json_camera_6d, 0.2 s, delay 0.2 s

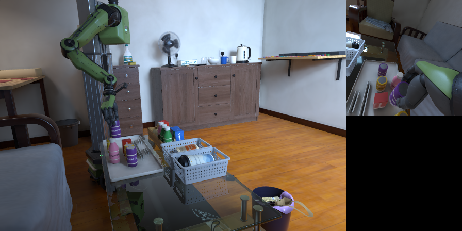R -297 31 1179, 23 95 21, -18 25 -95, 41, tips 15 18 124, 24 73 125, 6 74 125, -10 41 58. Base. Camera 903, -4 -97 -24
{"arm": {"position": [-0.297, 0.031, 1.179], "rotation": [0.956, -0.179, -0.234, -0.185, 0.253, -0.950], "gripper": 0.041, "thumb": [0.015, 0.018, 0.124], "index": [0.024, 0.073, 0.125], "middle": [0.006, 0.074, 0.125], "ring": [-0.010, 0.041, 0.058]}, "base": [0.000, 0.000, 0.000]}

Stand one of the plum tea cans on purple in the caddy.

{"arm": {"position": [-0.256, -0.011, 1.229], "rotation": [0.972, -0.233, 0.033, 0.100, 0.282, -0.954], "gripper": 0.026, "thumb": [0.016, 0.032, 0.121], "index": [0.023, 0.066, 0.124], "middle": [0.006, 0.066, 0.123], "ring": [-0.010, 0.042, 0.056]}, "base": [0.000, 0.000, 0.000]}
